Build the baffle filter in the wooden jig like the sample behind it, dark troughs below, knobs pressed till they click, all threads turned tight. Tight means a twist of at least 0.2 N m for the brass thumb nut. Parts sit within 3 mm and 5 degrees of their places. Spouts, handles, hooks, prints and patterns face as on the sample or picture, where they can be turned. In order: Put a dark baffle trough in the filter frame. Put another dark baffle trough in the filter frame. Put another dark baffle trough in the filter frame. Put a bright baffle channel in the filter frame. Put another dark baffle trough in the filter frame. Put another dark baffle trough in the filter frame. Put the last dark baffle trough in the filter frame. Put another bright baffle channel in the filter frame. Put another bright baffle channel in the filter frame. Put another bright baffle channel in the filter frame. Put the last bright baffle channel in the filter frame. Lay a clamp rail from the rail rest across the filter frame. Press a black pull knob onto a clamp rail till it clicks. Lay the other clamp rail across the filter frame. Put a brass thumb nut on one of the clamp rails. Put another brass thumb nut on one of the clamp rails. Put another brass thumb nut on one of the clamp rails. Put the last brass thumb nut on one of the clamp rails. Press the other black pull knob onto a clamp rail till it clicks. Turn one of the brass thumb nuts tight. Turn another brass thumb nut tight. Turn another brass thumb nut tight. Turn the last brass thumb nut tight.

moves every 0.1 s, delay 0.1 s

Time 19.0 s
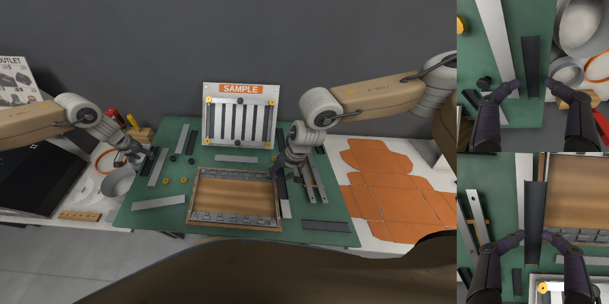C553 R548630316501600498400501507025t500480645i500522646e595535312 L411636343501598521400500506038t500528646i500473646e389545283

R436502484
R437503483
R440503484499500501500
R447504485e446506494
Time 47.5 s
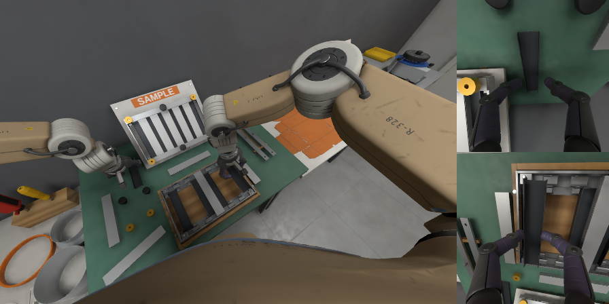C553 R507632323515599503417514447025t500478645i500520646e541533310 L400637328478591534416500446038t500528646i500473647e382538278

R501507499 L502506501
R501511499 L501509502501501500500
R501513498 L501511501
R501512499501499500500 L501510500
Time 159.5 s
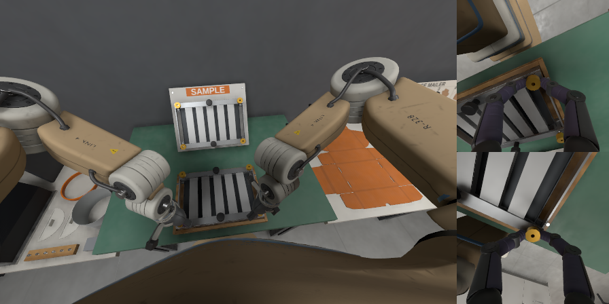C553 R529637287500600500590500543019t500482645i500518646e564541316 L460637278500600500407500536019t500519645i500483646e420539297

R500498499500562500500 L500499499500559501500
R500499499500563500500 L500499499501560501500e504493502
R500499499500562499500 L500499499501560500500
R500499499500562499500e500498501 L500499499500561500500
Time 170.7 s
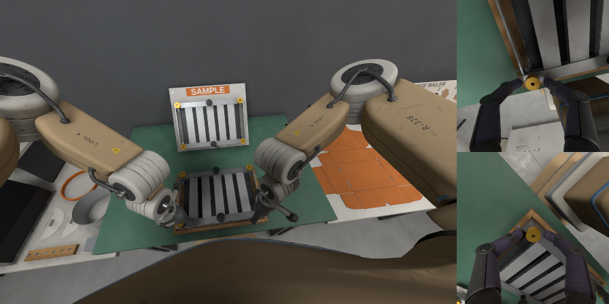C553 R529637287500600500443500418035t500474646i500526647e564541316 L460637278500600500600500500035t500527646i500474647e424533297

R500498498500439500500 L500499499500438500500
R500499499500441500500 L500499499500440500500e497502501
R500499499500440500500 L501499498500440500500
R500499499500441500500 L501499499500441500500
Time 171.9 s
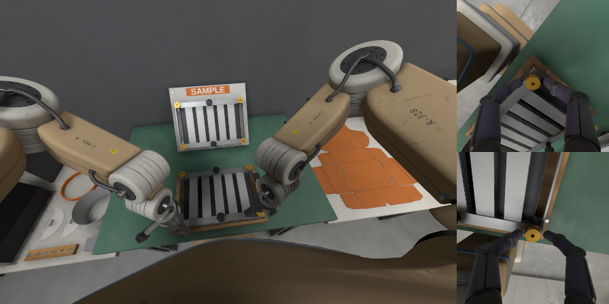C553 R529637287500600500592500538035t500474646i500526647e560535316 L460637278500600500416500554035t500527646i500474647e420539297

R500499499500441500500t500504500i500495500 L500499499500440500500t500494500i500505500
R500498499500440500500e497493499 L500499498500440500500e497504499
R500499499500442500500i500495500 L501499498500442500500t500494500i500505500
R500499499500448501500t500504500i500495500 L501498499500448500500t500494500i500505500
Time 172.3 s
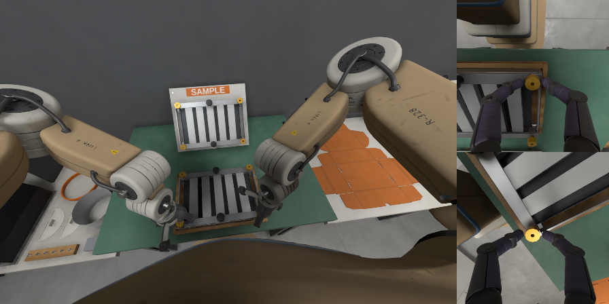C553 R529637287500600500533500595029t500477646i500523647e559533316 L460638278500600500404500472028t500522646i500477647e419542296

R500499499500457501500i500495500 L500498499500457500500t500494500i500505500
R500498499500474500500t500504500i500495500 L500499499501475500500t500499499i500502500
R500499499500493500500t500502499i500495498 L501499499501493500500t500493497i500509497
R500499499500514500500t500508497i500485494 L501499499500514500500t500486494i500519492e500496501
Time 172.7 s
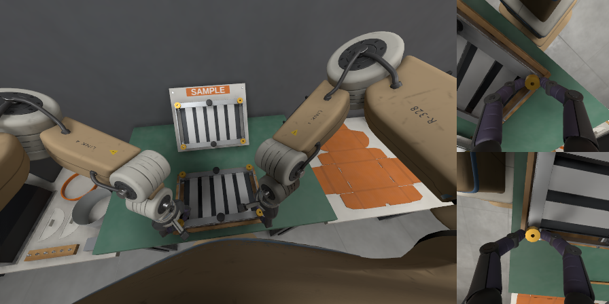C553 R529637287500600500476500597023t500480646i500520647e558532316 L460637278500600499434499425022t500519647i500480647e418543296

R501499499500532500500t500515494i500477489 L501499499500532500500t500481492i500525488
R501499499500547500500t500516493i500476489e503503501 L501499499500547500500
R501498498500556500500t500517493i500476489 L501498499500556500500
R500498498500561500500 L501498499500561500500i500524490
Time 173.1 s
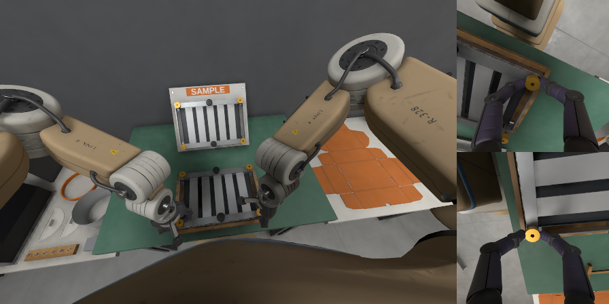C553 R529637287500600500511500599020t500481645i500517646e559533316 L460637278500600500412500453019t500518646i500482646e419542296

R500498499500561500500t500516494 L501498499500561500500e502493501
R500498499500562500500 L501498499500562500500
R500498499500561500500e503501500 L501498498500561500500
R500499499500561500500 L500498498500561500500
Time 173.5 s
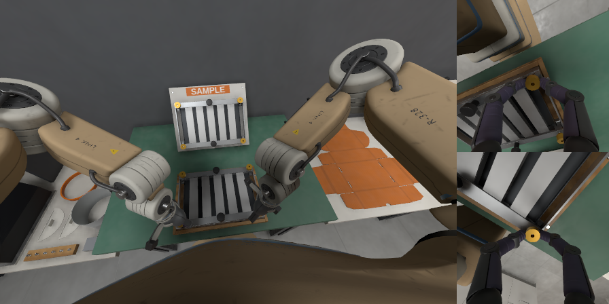C553 R529637287500600500583500556019t500481645i500517646e561535316 L460637278500600500407500536019t500518646i500482646e420539297

R500499499501560499500 L500499499500560500500
R500498499501561499500 L500499499500561501500e504494501
R500498499500560500500 L500498498500560501500
R501499499500561500500 L500498498500561500500
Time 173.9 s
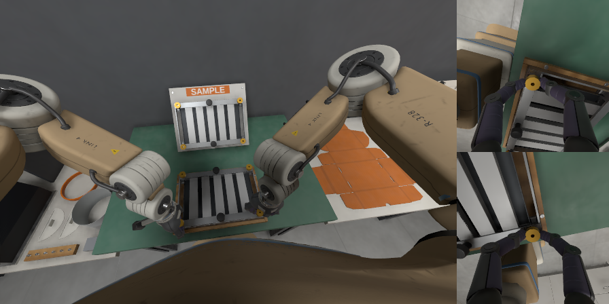C553 R529637287500600500597500474019t500481645i500517646e561537316 L460638278500600500466500594019t500518646i500482646e421538297

R501499499500562500500 L500499499500562500500e502493501
R500498499500561499500 L500499499500561500500
R500498499500561500500e502502499 L500498498500561500500
R501498499500562500500 L500498499500561500500
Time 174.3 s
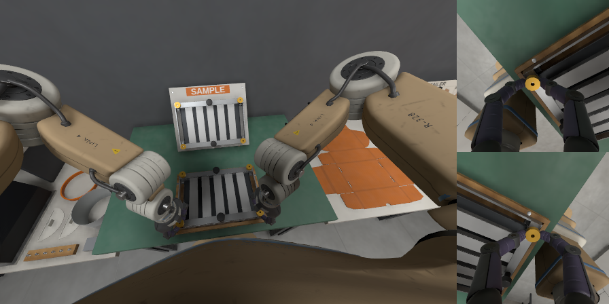C553 R529637287500600500544500410019t500481645i500517646e563539316 L461637278500600500549500587019t500518646i500482646e423535297

R501499499500561500500 L500499499500561500500
R500499499500561499500 L500499499500562500500
R500498499500560499500e502503500 L500498499500560500500e504494500
R501498499500560500500 L500498499500560500500
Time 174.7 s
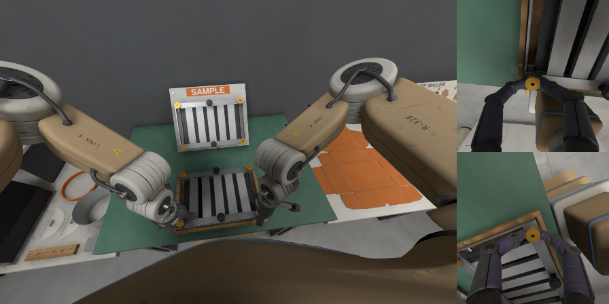C553 R529638287500600500459500409019t500482645i500518646e564542316 L461638278500600500598500518019t500518646i500482646e424534297

R501498499500561500500 L500498499500561500500
R501499499500561500500 L500498499500561500500
R501499499500561499500e502502500 L500498499500561500500e504493500
R501498499500562500500 L500499499500562500500
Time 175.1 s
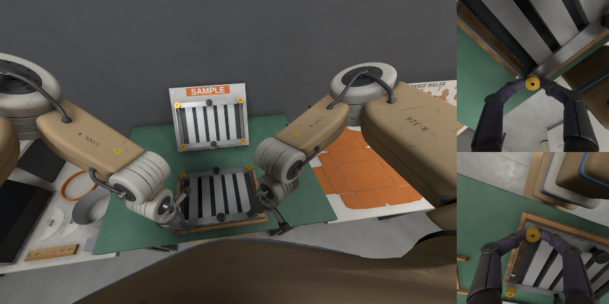C553 R529637287500600499405500470019t500482645i500518646e565543316 L461638278500600500579500438019t500518646i500482646e426532297

R501498499501560500500 L500499499500560500500
R501499499500552500500 L500498499500552500500
R500498499500543500500 L500498499500543500500e503494500
R500498499500525500500 L500498499500525500500
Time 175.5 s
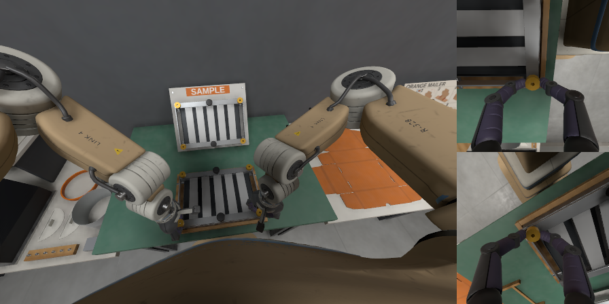C553 R529637287500600500414500550019t500482645i500518646e566545316 L460638278500600500508500400019t500518646i500482646e427529298

R501499499500509500500 L500499499500509500500
hold
L500498499
hold
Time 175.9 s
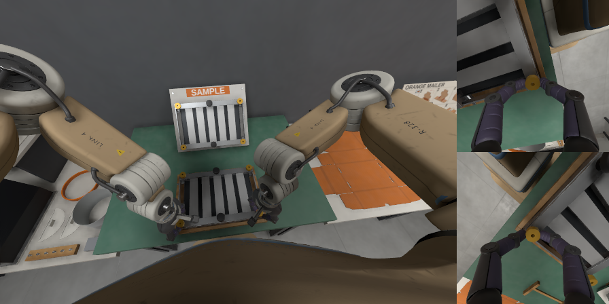C553 R529638287500600499427500568019t500482645i500518646e567546316 L460639278500600500485500401019t500518646i500482646e428529298

hold
Rt500508497i500487496 Lt500491497i500513496
R500498499501499500500t500499500i500499500 L500498499500499500500t500499500i500501500
R500498499501497500500t500498500i500502500 L500498499500497500500t500502500i500498500
R500499499500494500500t500496500i500504500 L500499499500494500500t500504500i500496500
R500499499500482500500t500494500i500506500 L501499499500482500500t500507499i500494499
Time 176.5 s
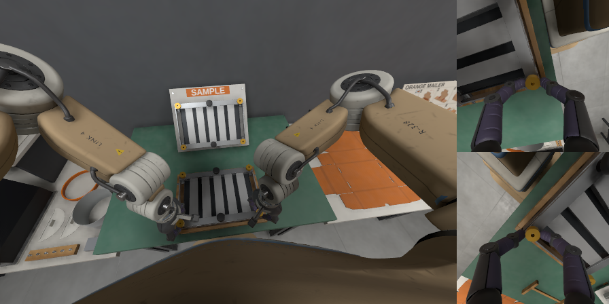C553 R529638287500600500425500566024t500479646i500520647e566546316 L460638278500600500488500401023t500520646i500480647e428529298

R500499498500468500500i500506500 L501499499500468500500i500494500
R500498498500453500500i500504500e498495501 L500499499500453500500t500504500i500496500
R500498498500444500500 L500499499500444500500
R500499499500441500500 L500499498500441500500e498504500
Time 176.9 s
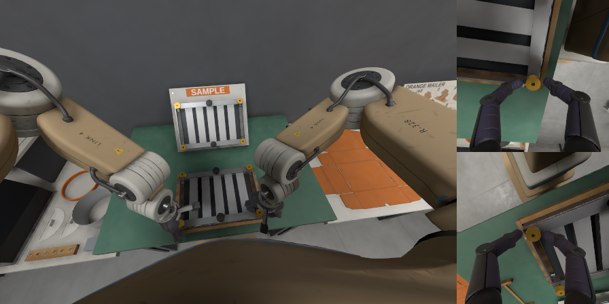C553 R529637287500600500402500521035t500474646i500525647e566545316 L460638278500600500538500408035t500526646i500474646e426530298

R500499499500440500500 L500498498501440500500
R500499499500440500500e496493500 L500499499501440500500
R500499499500440500500 L500499499500439500500
R500499499500440500500 L500499499500440500500
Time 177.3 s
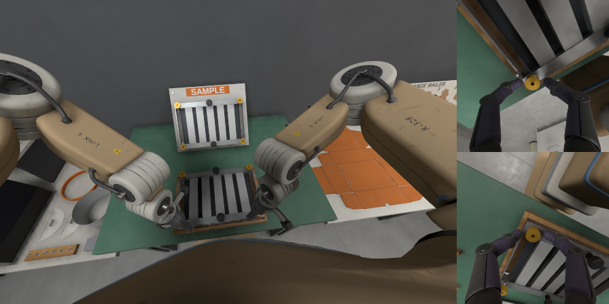C553 R529637287500600500420500441035t500474646i500526647e564542316 L460638278500600500595500468036t500527646i500474646e425532298

R500498498500440500500 L500499499500440500500
R500498499500440500500 L500499499500440500500e496504501
R500499499500439500500 L500499499500439500500
R500499499500441500500e497493500 L500499499500440500500
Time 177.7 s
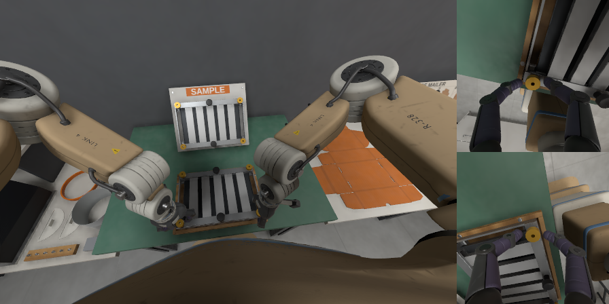C553 R529637287500600500482500402035t500474646i500526647e563540316 L460637278500600500591500542036t500527646i500474646e423534297

R500499499500441500500 L500499499500440500500
R500498499500440500500 L500498499500440500500
R500499499500440500500 L500499499500440501500e499503500
R500499499500441501500 L501499498500440500500
